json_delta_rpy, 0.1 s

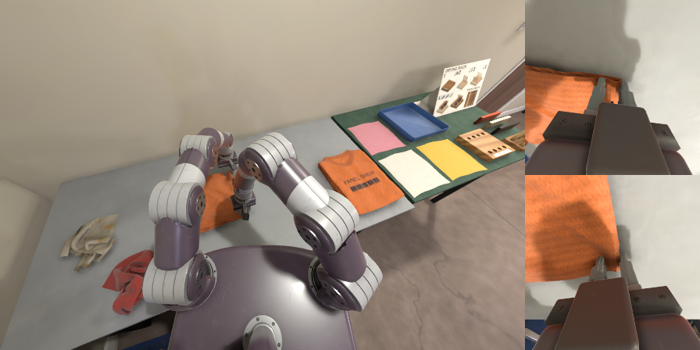R 347 86 820, -3 8 -100, 35 -93 -8, 28. L 567 179 822, -2 7 -100, 34 -94 -8, 27. Base. Head 0 54. Camera 15 1 1564, 58 0 -81, 0 -100 0

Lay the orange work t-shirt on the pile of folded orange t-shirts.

{"right": {"position": {"x": -0.2, "y": 0.5, "z": 0.3}, "rotation": {"roll": 0.2, "pitch": -0.1, "yaw": 0.0}, "grip": 0.25}, "left": {"grip": 0.26}}
